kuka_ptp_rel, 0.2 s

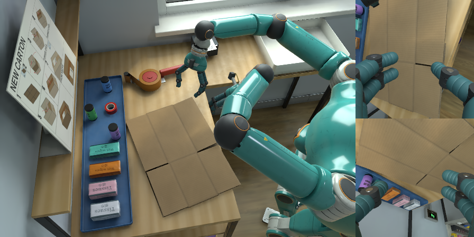R joints 111 54 -67 75 108 -78 -125, 615 -77 238, 9 42 -90, -99 16 -2, 69, tips 0 -44 145, 12 42 147, -12 43 146. L joints 135 33 -88 108 -98 88 -35, 474 -40 225, 50 11 -86, -62 -64 -45, 42, tips 0 30 145, 12 -29 146, -12 -29 146. Torso joints 409. Base. Camera 322 666 1144, 25 -53 -81, -92 -40 -2

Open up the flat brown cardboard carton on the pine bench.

R: PTP_REL {A1 -0.03, A2 -3.66, A3 -1.07, A4 -5.15, A5 1.96, A6 -0.15, A7 1.95}
R: GRIP(69.6)
L: PTP_REL {A1 0.79, A2 -5.35, A3 -1.74, A4 0.52, A5 -1.72, A6 2.36, A7 4.94}
